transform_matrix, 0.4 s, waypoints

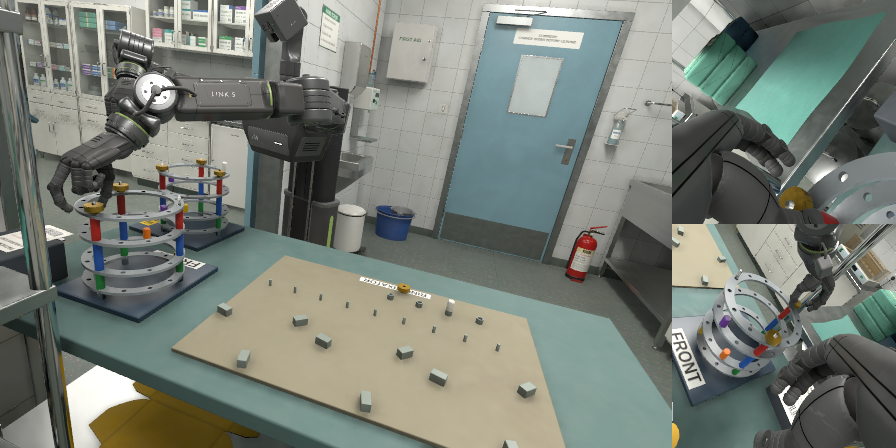R 557 53 260, 0 0 -100, 62 78 0, 30, tips 13 18 105, 20 61 105, 5 61 105, -8 34 55, -18 33 50. L 732 291 186, 10 1 -99, -99 -9 -10, 39, tips 18 -14 105, 20 -65 105, 5 -66 105, -8 -34 56, -18 -32 50. Base. Camera 925 947 400, -74 -58 -33, -65 75 13
right matrix: -0.782 0.624 0.000 0.557 0.624 0.782 -0.002 0.053 -0.001 -0.002 -1.000 0.260; gripper: 0.030; thumb: 0.013 0.018 0.105; index: 0.020 0.061 0.105; middle: 0.005 0.061 0.105; ring: -0.008 0.034 0.055; little: -0.018 0.033 0.050
left matrix: 0.089 -0.991 0.100 0.732 -0.996 -0.088 0.012 0.291 -0.003 -0.101 -0.995 0.186; gripper: 0.039; thumb: 0.018 -0.014 0.105; index: 0.020 -0.065 0.105; middle: 0.005 -0.066 0.105; ring: -0.008 -0.034 0.056; little: -0.018 -0.032 0.050
base: 0.000 0.000 0.000

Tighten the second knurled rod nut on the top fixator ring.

right matrix: -0.782 0.624 0.000 0.558 0.624 0.782 -0.003 0.054 -0.002 -0.003 -1.000 0.259; index: 0.020 0.060 0.105; ring: -0.008 0.034 0.054; little: -0.017 0.033 0.050
left matrix: 0.087 -0.996 0.003 0.722 -0.996 -0.087 0.000 0.295 0.000 -0.003 -1.000 0.185; gripper: 0.041; thumb: 0.012 -0.012 0.105; ring: -0.008 -0.033 0.056
